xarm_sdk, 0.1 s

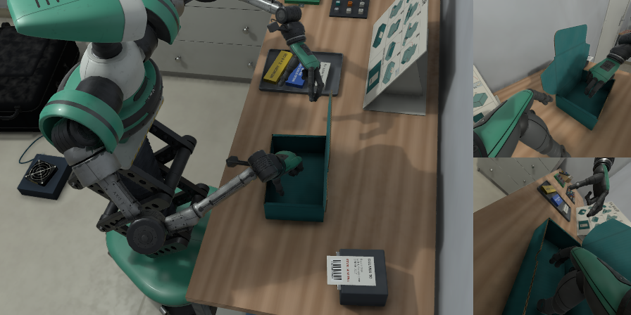R 501 -37 56, 17 -1 -99, 9 100 0, 72, tips 15 3 125, 24 90 126, 6 91 126, -10 40 67, -22 39 59. L 477 221 153, -18 -50 -85, -93 37 -2, 96, tips 15 12 123, 24 -104 125, 6 -106 125, -10 -40 66, -21 -39 60. Base. Camera 744 -859 1290, -26 56 -79, 95 29 -11
right.set_servo_cartesian([501.0, -37.2, 56.0, 180.0, 9.6, 175.0])
right.set_gripper_position(641)
right.move_thumb(14.7, 3.2, 124.7)
right.move_index(23.9, 90.4, 125.8)
right.move_middle(6.4, 90.7, 125.6)
right.move_ring(-9.6, 40.5, 66.7)
right.move_little(-21.6, 39.0, 59.4)
left.set_servo_cartesian([477.2, 221.3, 153.1, -178.4, -32.2, -112.7])
left.set_gripper_position(850)
left.move_thumb(15.1, 12.1, 123.0)
left.move_index(23.7, -104.0, 124.9)
left.move_middle(6.5, -106.3, 125.2)
left.move_ring(-9.8, -40.2, 65.9)
left.move_little(-21.3, -38.7, 59.6)
base.move(0.0, 0.0, 0.0)

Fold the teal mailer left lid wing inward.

right.set_servo_cartesian([502.1, -35.1, 33.7, 179.9, 9.7, 175.0])
right.set_gripper_position(640)
right.move_thumb(14.8, 3.3, 124.7)
right.move_index(23.9, 90.6, 125.8)
right.move_middle(6.3, 90.6, 125.8)
right.move_ring(-9.6, 40.5, 66.6)
right.move_little(-21.4, 39.0, 59.4)
left.set_servo_cartesian([489.2, 221.4, 154.5, -178.8, -37.1, -104.5])
left.move_thumb(14.6, 12.3, 123.4)
left.move_index(23.9, -105.7, 124.7)
left.move_middle(6.4, -106.5, 125.2)
left.move_ring(-9.8, -40.2, 65.7)
left.move_little(-21.0, -38.7, 59.7)
base.move(0.0, -0.1, 0.0)
